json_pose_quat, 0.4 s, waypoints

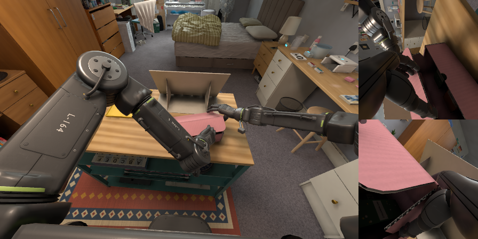R 577 -157 909, 29 40 -87, 50 71 49, 72, tips 12 -2 105, 17 83 105, 4 82 105, -10 82 102, -23 81 89. L 429 -71 943, 69 29 -66, -40 91 -2, 72, tips 12 3 105, 19 -81 105, 3 -82 105, -10 -82 102, -23 -83 88. Base. Camera 113 3 1405, 66 3 -75, 5 -100 0
{"right": {"position": [0.577, -0.157, 0.909], "rotation": [0.078, 0.294, 0.922, 0.241], "gripper": 0.072, "thumb": [0.012, -0.002, 0.105], "index": [0.017, 0.083, 0.105], "middle": [0.004, 0.082, 0.105], "ring": [-0.010, 0.082, 0.102], "little": [-0.023, 0.081, 0.089]}, "left": {"position": [0.429, -0.071, 0.943], "rotation": [0.405, -0.191, 0.891, 0.077], "gripper": 0.072, "thumb": [0.012, 0.003, 0.105], "index": [0.019, -0.081, 0.105], "middle": [0.003, -0.082, 0.105], "ring": [-0.010, -0.082, 0.102], "little": [-0.023, -0.083, 0.088]}, "base": [0.000, 0.000, 0.000]}

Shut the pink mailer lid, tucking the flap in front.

{"right": {"position": [0.577, -0.157, 0.902], "rotation": [0.078, 0.294, 0.920, 0.246], "gripper": 0.081, "thumb": [0.016, -0.012, 0.102], "index": [0.017, 0.082, 0.105], "middle": [0.004, 0.083, 0.105], "little": [-0.023, 0.083, 0.089]}, "left": {"position": [0.433, -0.070, 0.936], "rotation": [0.425, -0.190, 0.881, 0.080], "gripper": 0.073, "index": [0.016, -0.082, 0.105], "middle": [0.005, -0.082, 0.106], "little": [-0.023, -0.082, 0.089]}}
